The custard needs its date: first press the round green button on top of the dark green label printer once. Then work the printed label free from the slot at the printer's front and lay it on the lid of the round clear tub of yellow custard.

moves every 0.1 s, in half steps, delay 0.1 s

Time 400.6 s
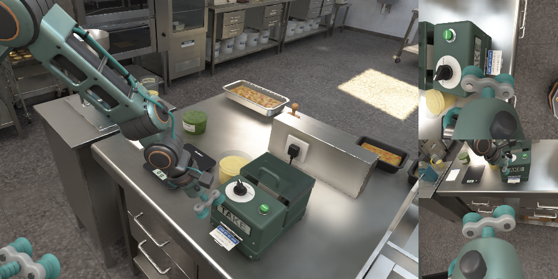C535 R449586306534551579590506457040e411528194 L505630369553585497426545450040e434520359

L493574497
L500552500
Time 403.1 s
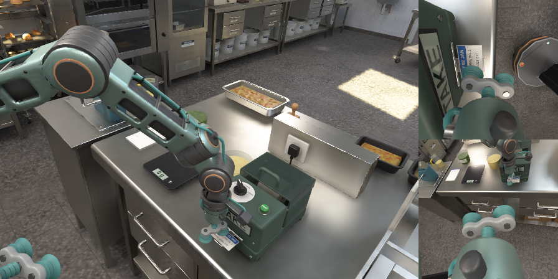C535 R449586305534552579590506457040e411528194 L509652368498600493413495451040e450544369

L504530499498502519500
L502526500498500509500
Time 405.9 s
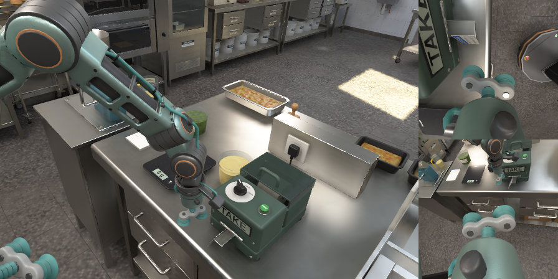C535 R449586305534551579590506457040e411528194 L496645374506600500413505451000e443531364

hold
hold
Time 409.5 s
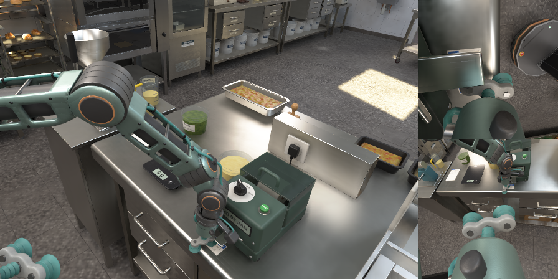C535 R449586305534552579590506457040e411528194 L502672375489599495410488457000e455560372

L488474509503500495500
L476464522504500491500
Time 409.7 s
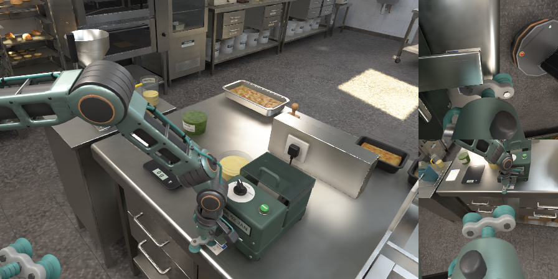C535 R449586306534552579590506457040e411528194 L502671375490599495410489457000e455559371

L463462535505500487500e482442485
L453458545506500482500
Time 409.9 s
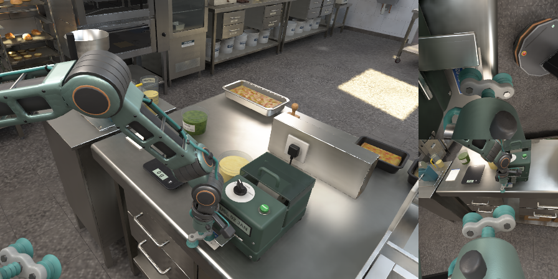C535 R449586305534552579590507457040e411528194 L499668377494600497410493457000e453553370

L450454552508498480500
L451450556511498477500
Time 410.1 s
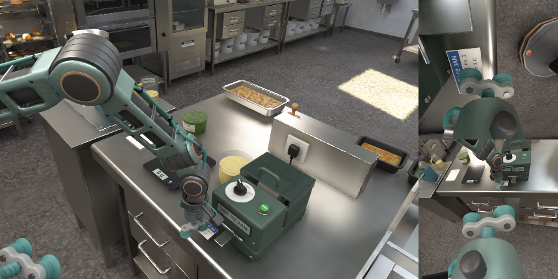C535 R449586305534552579590506457040e411528194 L494663382501600499410500457000e450545368

L456446559513500475500
L472446566512500473500
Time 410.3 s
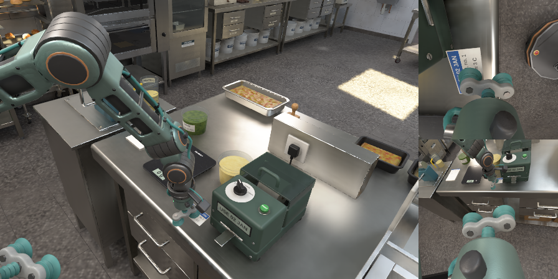C535 R449586305534552579590506457040e411528194 L489658388510599503410510457000e447537367

L489448572510500473500
L515454577509500477500e487476523
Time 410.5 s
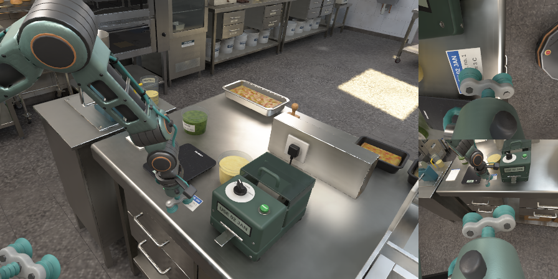C535 R449586305534551579590506457040e411528194 L485651395521597508412522458000e443531368

L538462578508500482500e496490530
L551472575507500484500e502502536
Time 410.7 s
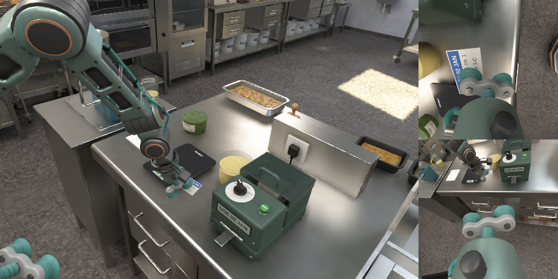C535 R449586305534551579590506457040e411528194 L486646403530595512415532459000e442528370

L559476571505500487500
L560476569506500489500
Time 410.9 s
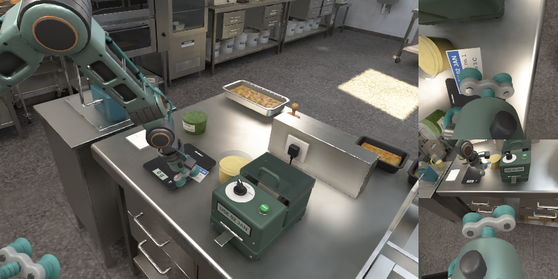C535 R449586305534552579590506457040e411528194 L491643411535592514417538460000e442528375

L560474567506500489500
L557476563506500489500
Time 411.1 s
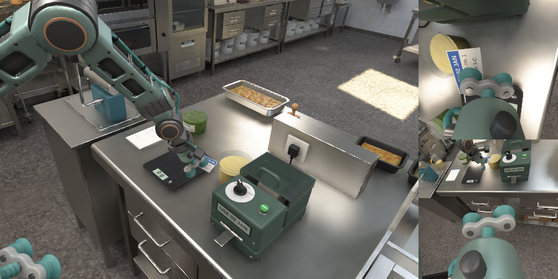C535 R449586305534552579590506457040e411528194 L498640419539591516418542461000e442529379

L551480554504500489500
L538486543502500491500
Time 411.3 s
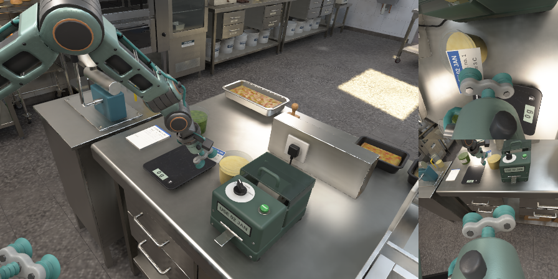C535 R449586305534551579590506457040e411528194 L504638426543588518420547462000e443531384

L527490531503500493500
L514494515
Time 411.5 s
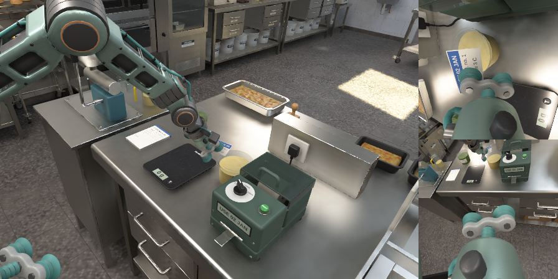C535 R449586306534552579590506457040e411528194 L509636432546587519422550462000e443532387

hold
hold
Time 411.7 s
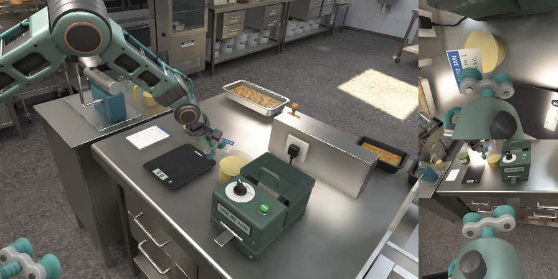C535 R449586306534552579590506457040e411528194 L511635434548586520423551462000e444533389

hold
hold
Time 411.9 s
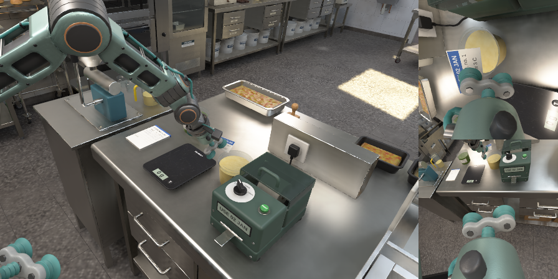C535 R449586305534552579590506457040e411528194 L510635434548586520423552462000e444533388

hold
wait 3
L502504502497500507500
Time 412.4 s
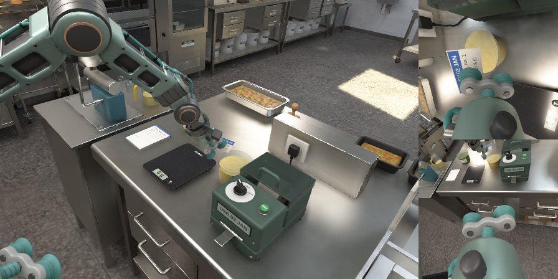C535 R449586305534552579590506457040e411528194 L510635434548586520423552462000e444533388

L505508503493500514500
L509512504490500521500
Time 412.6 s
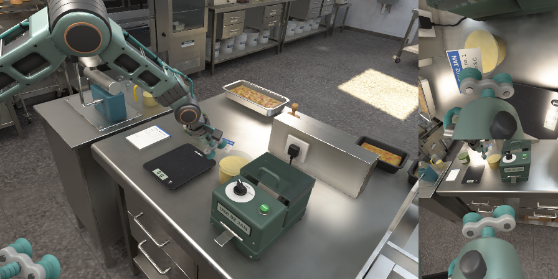C535 R449586305534551579590506457040e411528194 L511636434546587519422550462000e444533389

L511514506490500527500
L512516508489500531500
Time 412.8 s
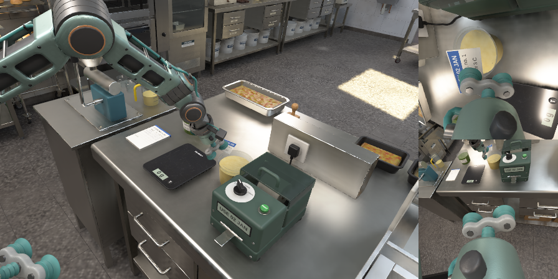C535 R449586305534551579590506457040e411528194 L512637434540590516419543460000e445535391

L514518507487500532500
L514518507487502532500
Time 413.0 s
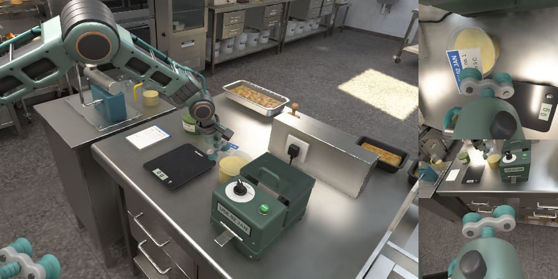C535 R449586305534552579590506457040e411528194 L513639435529595512415531459000e446539394

L512518508487502532500
L513518505487500532500
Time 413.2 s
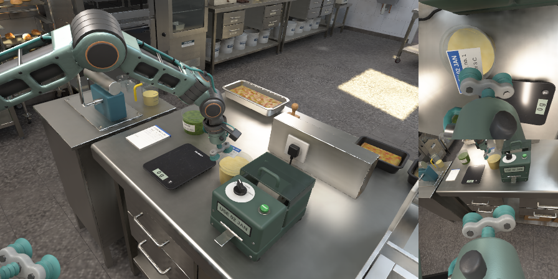C535 R449586305534551579590506457040e411528194 L515641436518598507411519458000e447546399

L513520505489500531500
L511522506490500527500
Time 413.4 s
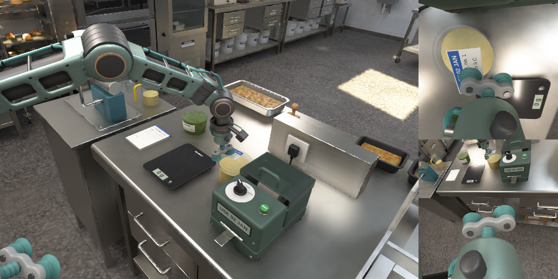C535 R449586305534552579590506457040e411528194 L516643436506600501410506457000e449554404

L510522506491500523500
L505524505493500514500
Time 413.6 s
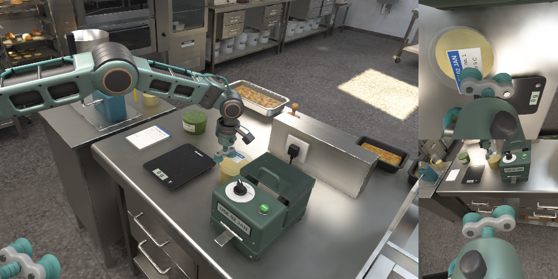C535 R449586305534552579590506457040e411528194 L518645437495600497410495457000e449565408

L500524502495500507500
L500514500
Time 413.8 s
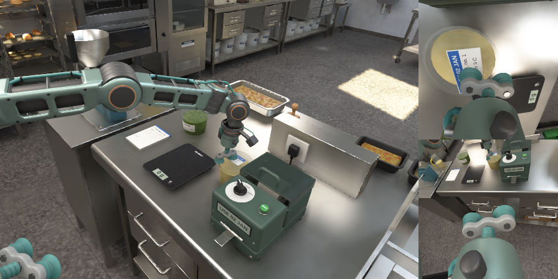C535 R449586306534552579590506457040e411528194 L518648438490599494410488457000e449576411

L500504498500500500530
hold
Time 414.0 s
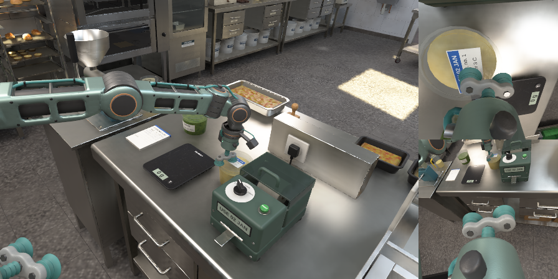C535 R449586306534552579590506457040e411528194 L518650438489599494411487457000e449580411

hold
hold
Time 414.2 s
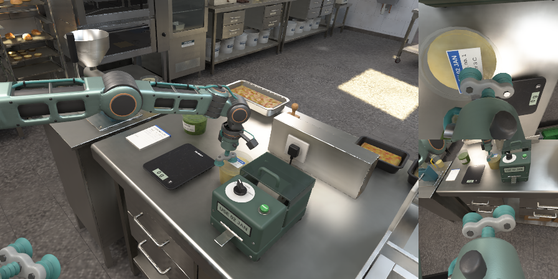C535 R449586305534552579590506457040e411528194 L518650438489599494411487457000e449580411

hold
hold
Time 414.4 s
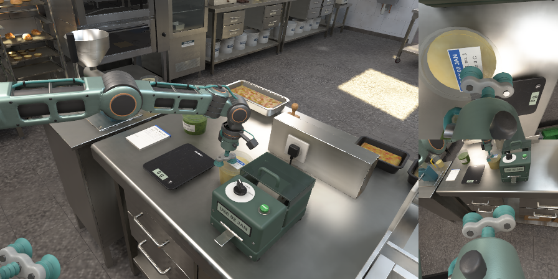C535 R449586306534552579590506457040e411528194 L518650438489599494411487457040e449580411

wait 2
L498480500e501484504
L498462498503500497500
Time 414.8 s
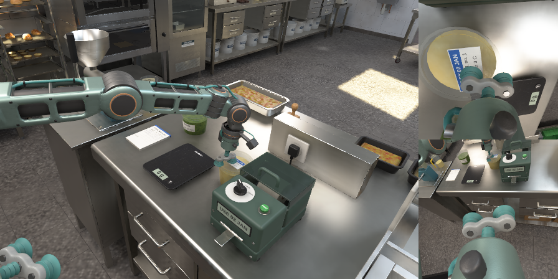C535 R449586305534552579590506457040e411528194 L518650438489599494411487457040e449580411

L492454493507502486500
L484454491509500477500
